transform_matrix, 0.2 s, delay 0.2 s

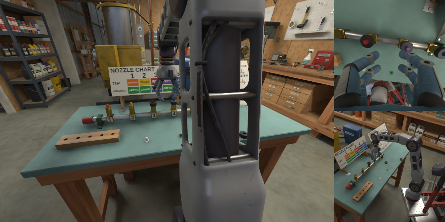R 718 -308 137, 0 1 -100, -42 -91 -1, 43, tips 19 -30 147, 18 29 147, -18 29 147, -18 -29 147. Base. Head -47 27. Camera 312 123 366, 61 -65 -46, -73 -68 0
matrix: 0.906 -0.424 0.000 0.718 -0.424 -0.906 0.008 -0.308 -0.004 -0.008 -1.000 0.137; gripper: 0.043; thumb: 0.019 -0.030 0.147; index: 0.018 0.029 0.147; middle: -0.018 0.029 0.147; ring: -0.018 -0.029 0.147
base: 0.000 0.000 0.000
head: -0.818 0.480

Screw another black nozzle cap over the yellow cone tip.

matrix: 0.924 0.382 0.001 0.648 0.382 -0.924 0.005 -0.346 0.003 -0.004 -1.000 0.117; thumb: 0.019 -0.029 0.147
